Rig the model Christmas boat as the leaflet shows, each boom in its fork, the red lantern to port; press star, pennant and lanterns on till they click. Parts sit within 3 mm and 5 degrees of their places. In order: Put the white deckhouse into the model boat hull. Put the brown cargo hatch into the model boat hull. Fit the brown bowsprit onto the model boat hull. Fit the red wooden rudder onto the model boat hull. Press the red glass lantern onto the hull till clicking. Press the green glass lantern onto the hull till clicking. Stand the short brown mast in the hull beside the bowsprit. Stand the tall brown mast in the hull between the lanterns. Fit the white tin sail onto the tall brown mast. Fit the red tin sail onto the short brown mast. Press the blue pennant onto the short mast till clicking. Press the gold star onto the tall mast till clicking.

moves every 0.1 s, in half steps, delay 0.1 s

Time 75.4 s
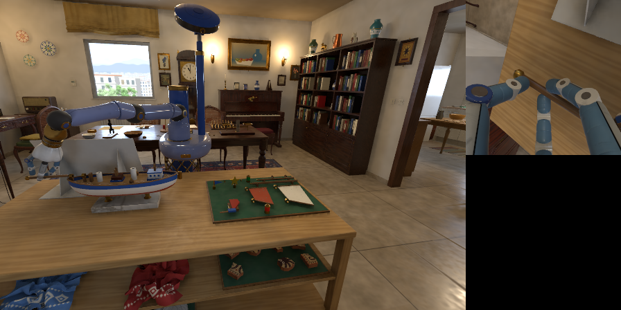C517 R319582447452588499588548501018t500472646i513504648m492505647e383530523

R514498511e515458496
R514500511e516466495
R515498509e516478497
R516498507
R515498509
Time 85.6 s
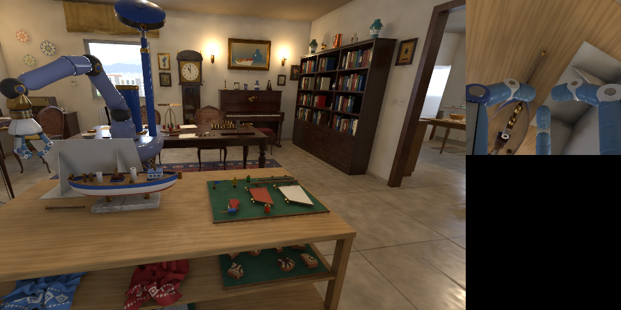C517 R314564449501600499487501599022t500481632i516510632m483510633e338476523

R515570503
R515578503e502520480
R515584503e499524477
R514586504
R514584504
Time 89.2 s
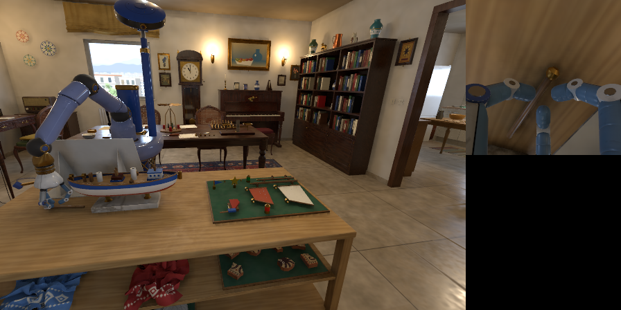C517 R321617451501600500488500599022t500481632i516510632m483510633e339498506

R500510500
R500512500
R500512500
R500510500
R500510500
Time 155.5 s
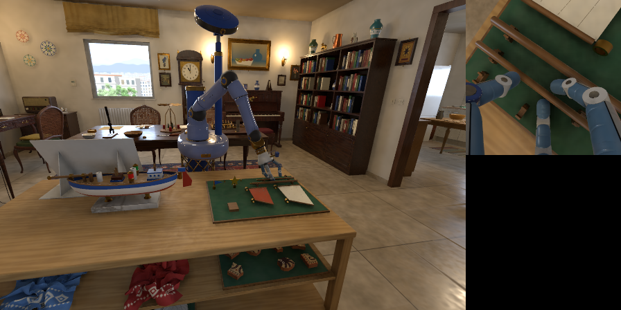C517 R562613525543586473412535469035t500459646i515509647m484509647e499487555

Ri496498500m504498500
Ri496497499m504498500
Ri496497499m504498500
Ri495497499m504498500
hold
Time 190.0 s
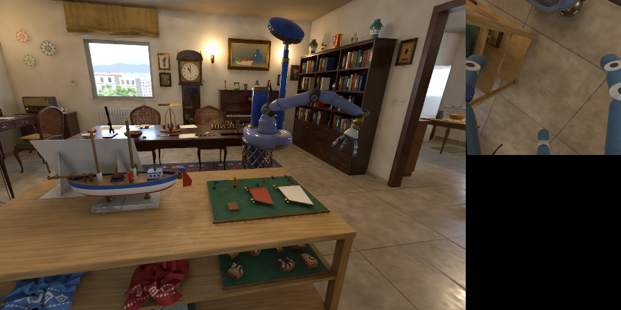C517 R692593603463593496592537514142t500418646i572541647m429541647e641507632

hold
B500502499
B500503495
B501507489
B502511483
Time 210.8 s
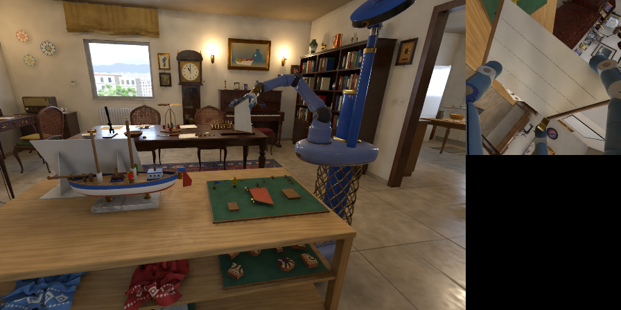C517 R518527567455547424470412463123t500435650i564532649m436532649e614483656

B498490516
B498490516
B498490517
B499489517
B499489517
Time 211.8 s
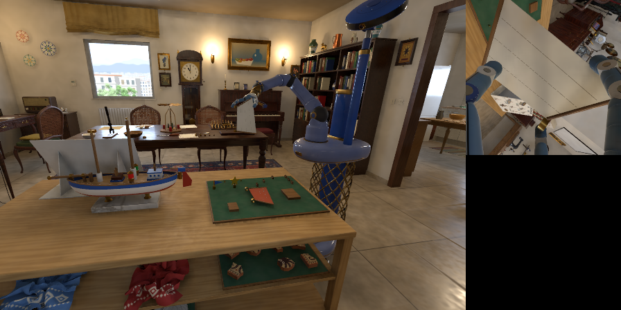C517 R521527561464547420475412460123t500435650i564532649m436532649e607483661

B498489517
B498489517
B498490516
B498490516
B498490516
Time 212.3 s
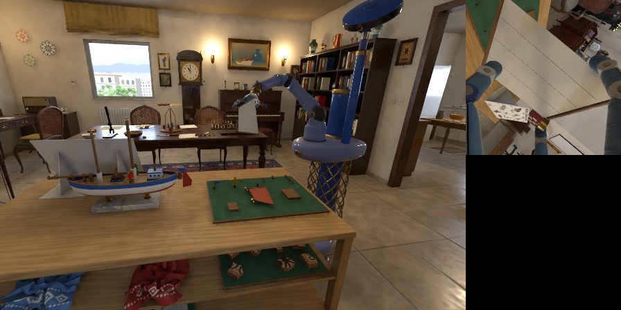C517 R524527558469547417477412458123t500435650i564532649m436532649e603483663

B498491515
B499491514
B499491513
B498492513
B498493512
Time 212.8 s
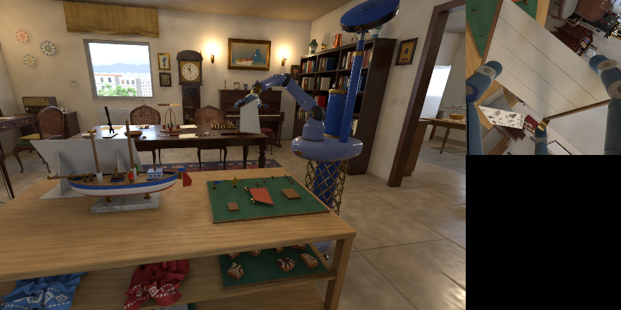C517 R526527555474547416480412457123t500435650i564532649m436532649e598483665

B499493511
B499493511
B499494510
B499495509
B499495508
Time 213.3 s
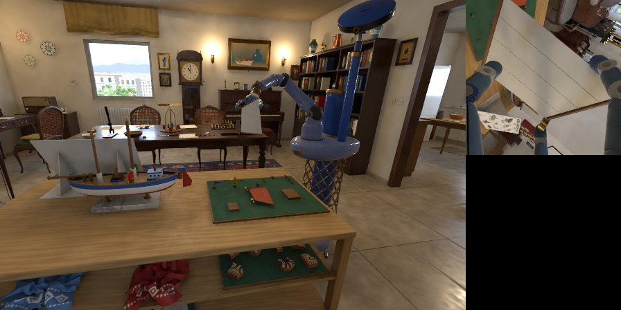C517 R527527553478547415481412456123t500435650i564532649m436532649e596483666

B499495507
B499496505
B500497504
B500498504
hold
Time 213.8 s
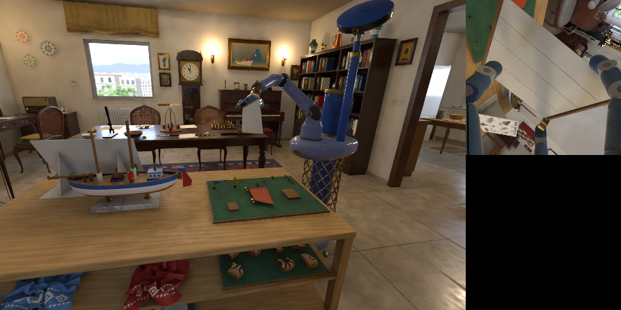C517 R528527552480547414483412456123t500435650i564532649m436532649e594483667

B499499502
hold
hold
B500499501
B500498503
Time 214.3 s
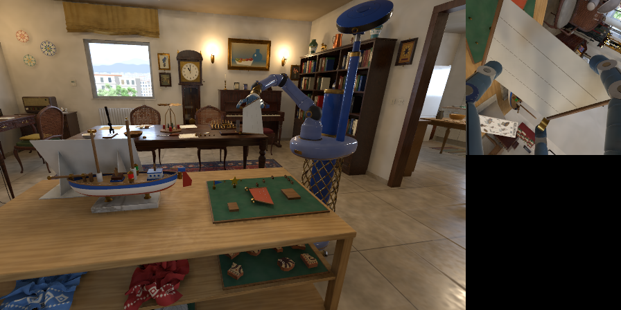C517 R529527552480547414483412455123t500435650i564532649m436532649e593483667

B500498504
B500497505
B499496506
B499496507
B499495508
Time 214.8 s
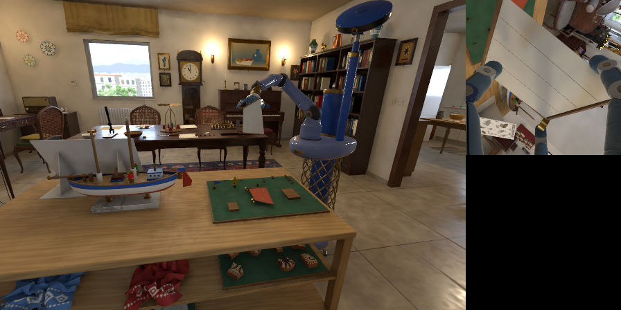C517 R529527551482547414484412455123t500435650i564532649m436532649e592483667

B499494509
B499494509
B499494510
B499493512
B498492513
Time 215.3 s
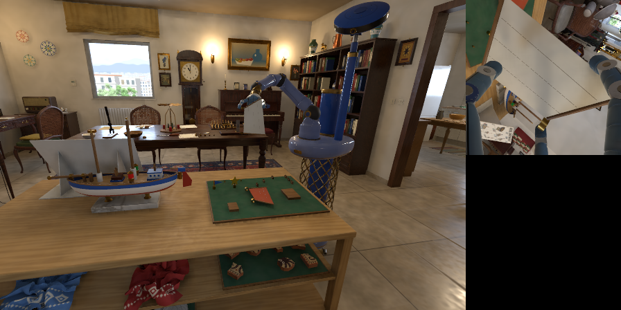C517 R531527550484547413485412455123t500435650i564532649m436532649e590483668

B498492513
B498491513
B499491514
B499491515
B498490516
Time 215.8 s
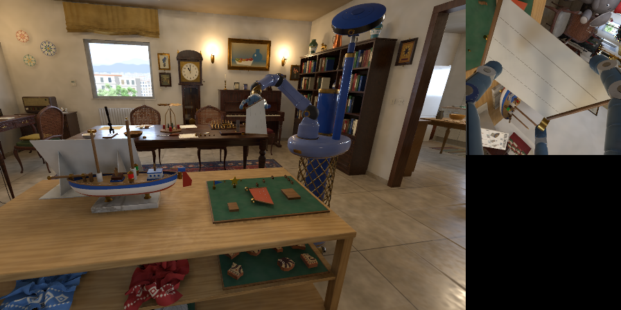C517 R533527548489547413488412454123t500435650i564532649m436532649e585483669

B498490516
B498490516
B498490516
B498489517
B498489517
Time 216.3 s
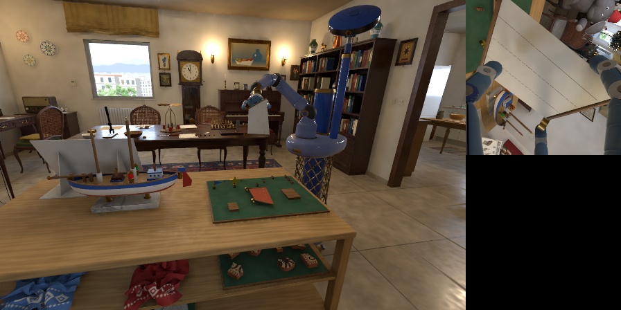C517 R536527546495547412490412453123t500435650i564532649m436532649e580483670

B498489517
B498489517
B498489518
B498489518
B498489517
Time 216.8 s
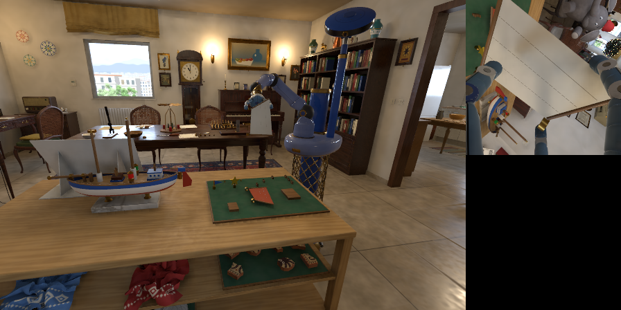C517 R539527544501547412494412453123t500435650i564532649m436532649e575483670

B498490516
B498490517
B499490517
B499490516
B498490515
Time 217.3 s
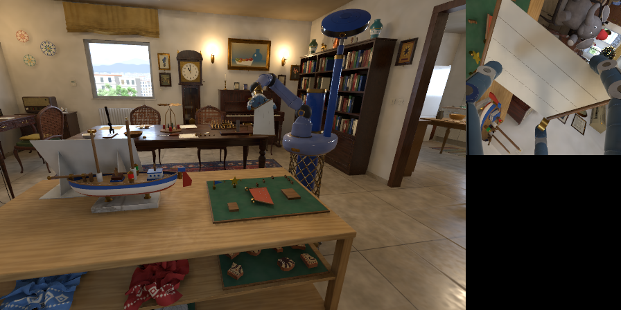C517 R543527542506547412497412452123t500435650i564532649m436532649e571483670

B498490515
B498491514
B498492513
B499492513
B499492513
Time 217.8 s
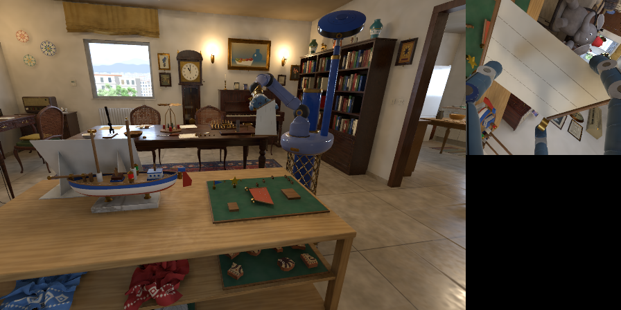C517 R545527540511547413499412452123t500435650i564532649m436532649e567483670

B499493512
B499493510
B499494509
B498494509
B499495508
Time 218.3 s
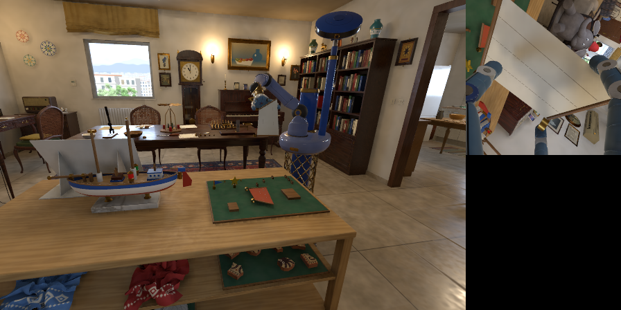C517 R547527539514547413501412452123t500435650i564532649m436532649e564483670

B499496507
B499496506
B499497505
B500498504
B500498503
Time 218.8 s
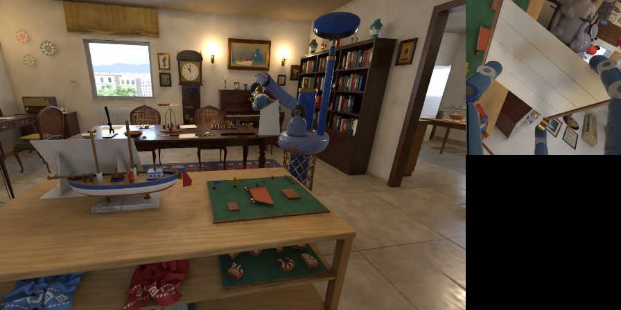C517 R549527539516547413502412452123t500435650i564532649m436532649e562483670

hold
hold
B500500501
B500499502
B500498503
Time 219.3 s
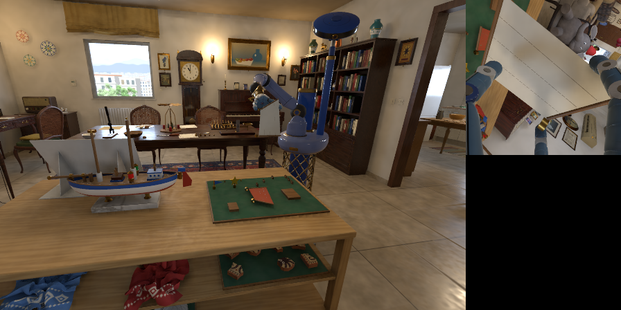C517 R549527539517547414503412452123t500435650i564532649m436532649e561483670

B499498504
B499497504
B499496505
B499496507
B499495508
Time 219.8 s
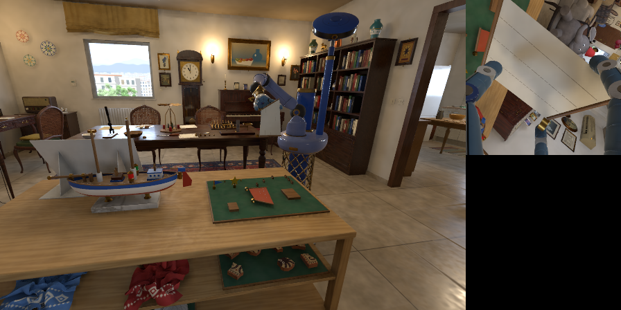C517 R550527539518547414503412452123t500435650i564532649m436532649e560483670

B499494509
B499494510
B499494511
B499493511
B498492513
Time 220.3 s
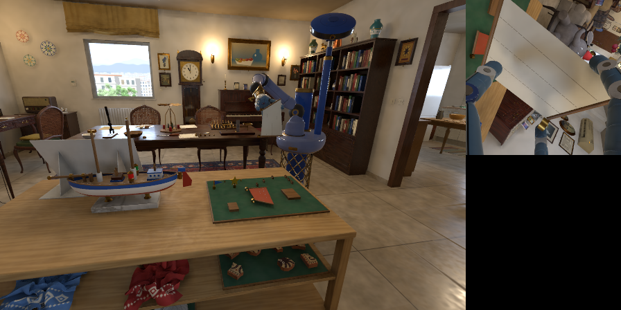C517 R552527538521547414505412453123t500435650i564532649m436532649e558483669

B497490515
B497488517
B497486519
B497487518
B498490515
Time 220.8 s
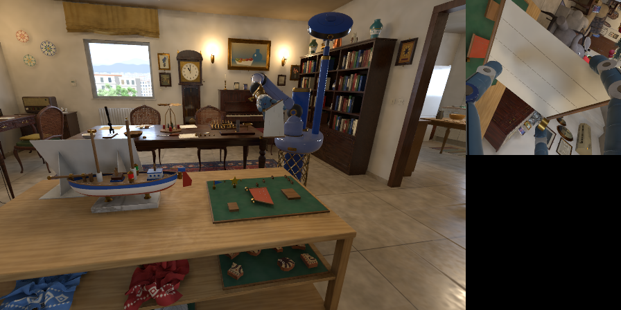C517 R554528535525548416507412452123t500435650i564532649m436532649e555483671

B499492514
B499492515
B499492515
B500491516
B499491516
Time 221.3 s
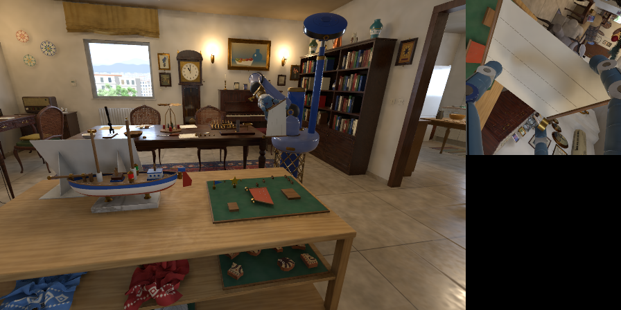C517 R558527536531548418510412453123t500435650i564532649m436532649e550482672

B499490517
B499490517
B498489517
B498489517
B498489517
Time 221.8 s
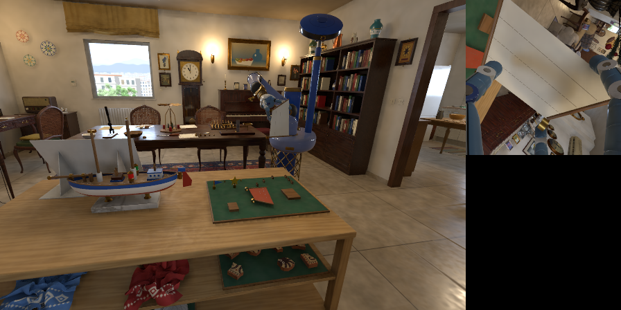C517 R562527535536548420514412454123t500435650i564532649m436532649e545482671

B498490517
B498490517
B498490516
B498490515
B498490515
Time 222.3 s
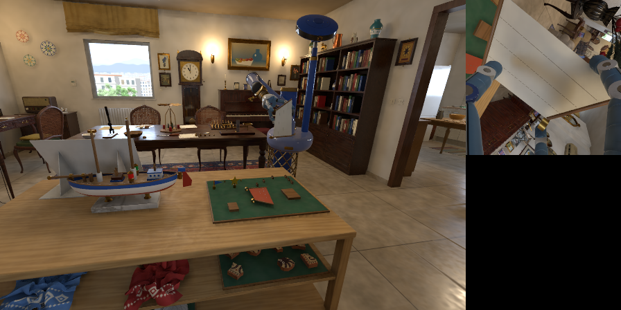C517 R566527534541548422516412455123t500435650i564532649m436532649e541482669

B498491515
B499491514
B499491513
B499492513
B498493512
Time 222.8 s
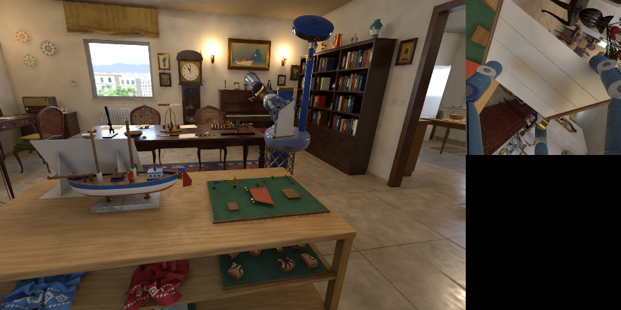C517 R569527534545548424519412456123t500435650i564532649m436532649e537482668

B498493511
B499494510
B499494509
B499495509
B499495508
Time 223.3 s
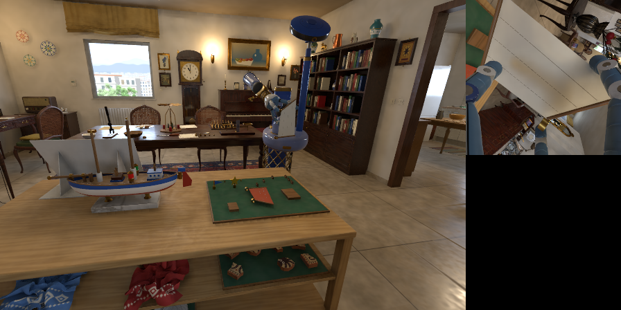C517 R571527534548548426521412457123t500435650i564532649m436532649e534482666

B499496506
B500497505
B500497504
B500498503
B499499502
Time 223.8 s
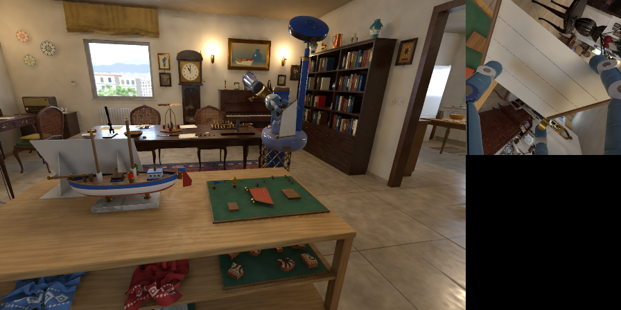C517 R573527534550548427521412457123t500435650i564532649m436532649e532482665

hold
B500499501
B500499502
B500498503
B500497504
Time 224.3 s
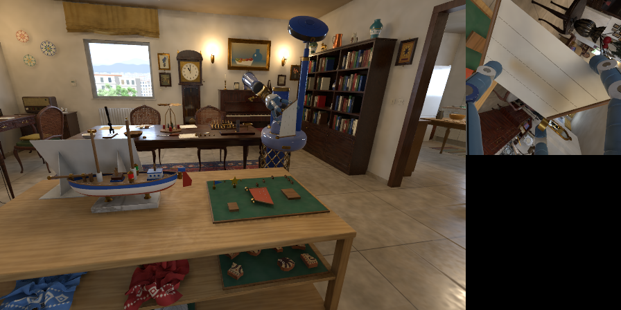C517 R573527534550548428522412457123t500435650i564532649m436532649e532482665

B499497506
B499496507
B499495508
B499494509
B499493511
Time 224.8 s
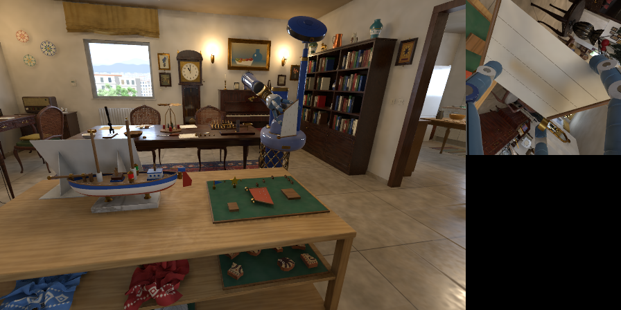C517 R574527534552548429523412458123t500435650i564532649m436532649e530482664

B499492512
B498492513
B498492514
B498491514
B499490515
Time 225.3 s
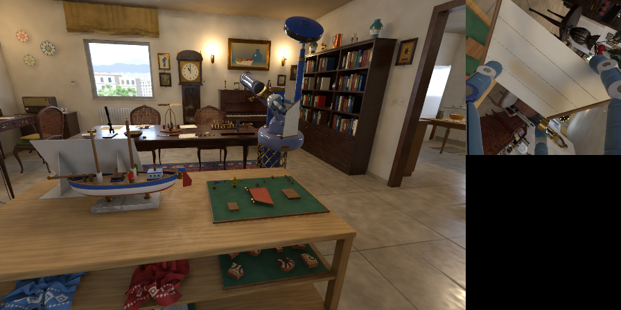C517 R577527535555548431525412459123t500435650i564532649m436532649e527482663

B499490516
B498490516
B498490517
B498489517
B498489517
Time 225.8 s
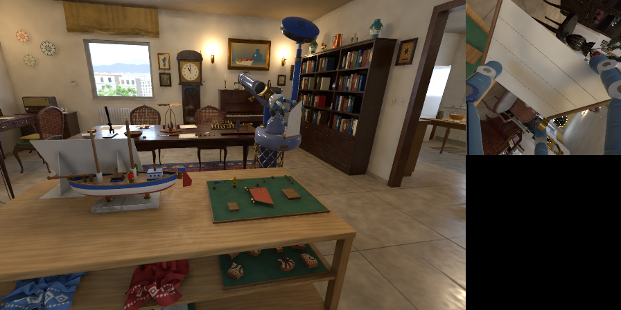C517 R581527535559548435527412461123t500435650i564532649m436532649e522482659

B498489517
B498489517
B498490517
B498490516
B498490516
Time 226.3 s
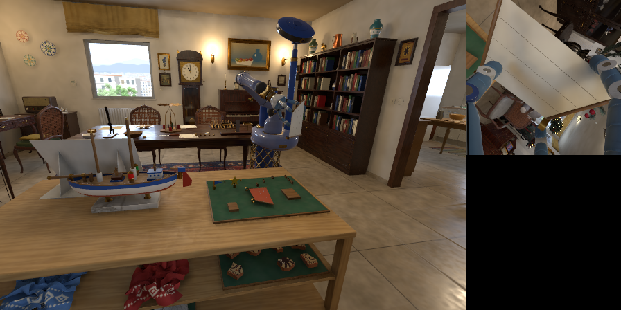C517 R584527536563548439529412462123t500435650i564532649m436532649e519482657

B498490515
B498491515
B499491514
B499492513
B499492512
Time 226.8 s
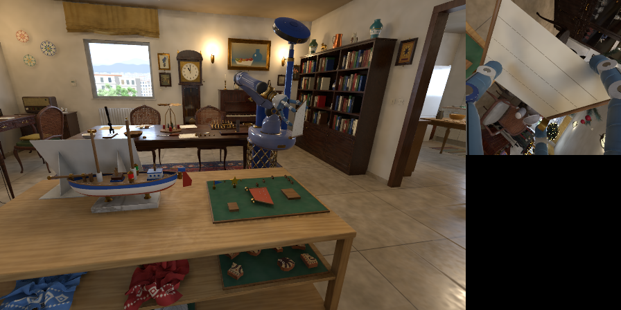C517 R588527537567548443532412464123t500435650i564532649m436532649e515482653

B498493511
B499494510
B499495509
B499495508
B499496506
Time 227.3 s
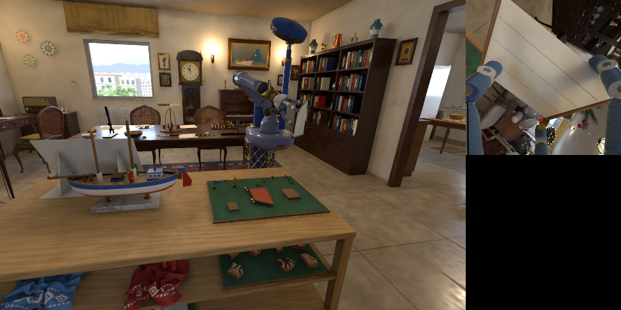C517 R590527538569548445533412465123t500435650i564532649m436532649e513482651

B499497505
B500498503
B500499502
hold
hold
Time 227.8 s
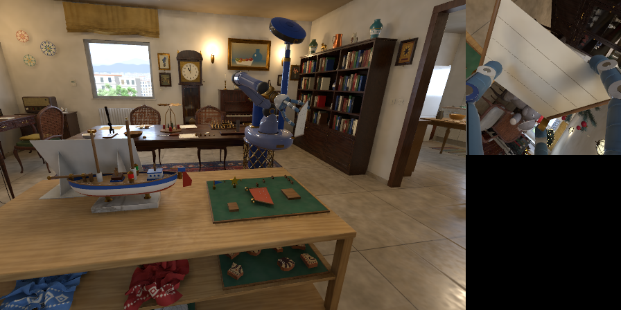C517 R591527538570548446534412466123t500435650i564532649m436532649e512482651

hold
hold
R499500506500500500500
B501497500
B504491500
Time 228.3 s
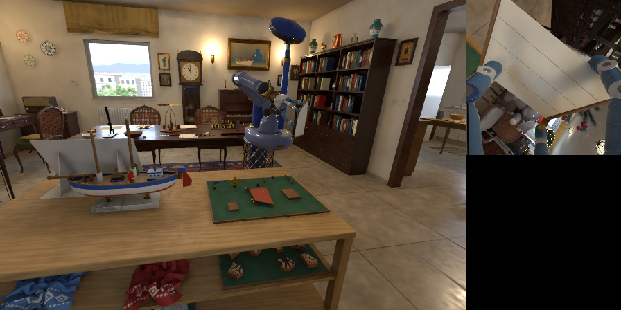C517 R591527538569548446534412466123t500435650i564532649m436532649e512482650

B509482500
B513472500
B517464500
R495500504 B521457500
B524450500
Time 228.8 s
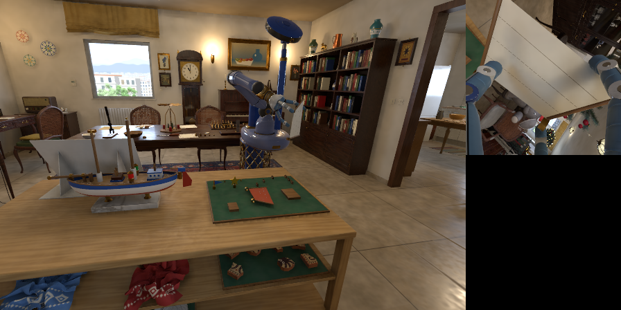C517 R578527529569548446534412466123t500435650i564532649m436532649e498482640

B526445500
B527441500
B529439500
B529438500
B529439500
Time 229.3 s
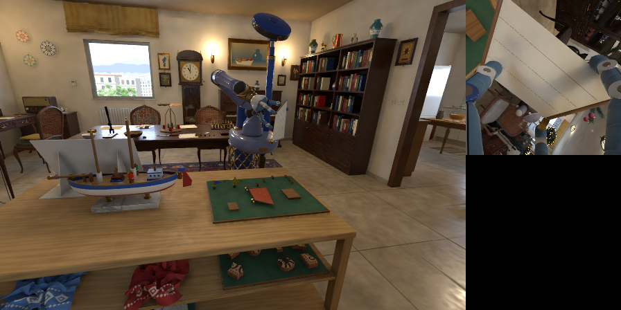C517 R551527509569548446534412466123t500435650i564532649m436532649e469482619

B528441500
B526445500
B523451500
B520457500
B517465500
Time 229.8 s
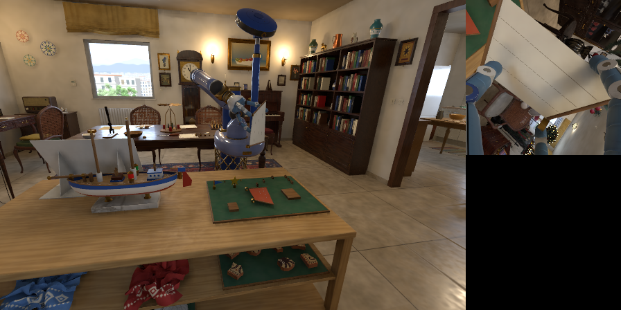C517 R524527490570548446534412466123t500435650i564532649m436532649e444482601

B512473500
B507482500
B503492500
hold
hold
